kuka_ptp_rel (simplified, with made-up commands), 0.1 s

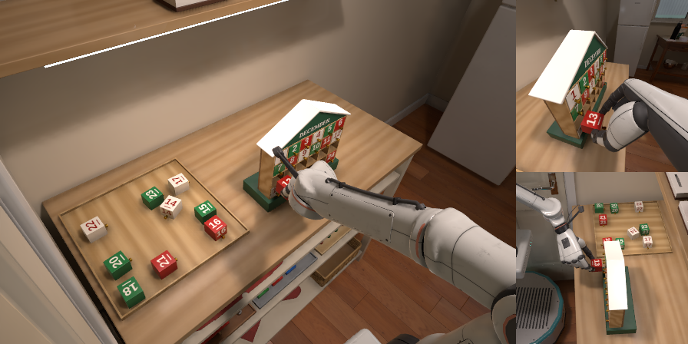R joints 6 -14 136 -71 42 124, 547 -152 137, 53 5 -84, 8 -100 0, 21, tips 21 38 177, 22 97 178, 10 64 89, -15 61 79, -31 59 72. Torso joints 448. Base. Camera 89 345 852, 55 -44 -71, -58 -81 6

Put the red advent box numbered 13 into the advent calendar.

PTP_REL {A1 -0.43, A2 1.00, A3 -1.10, A4 0.13, A5 1.04, A6 -0.29}
GRIP(6.2)
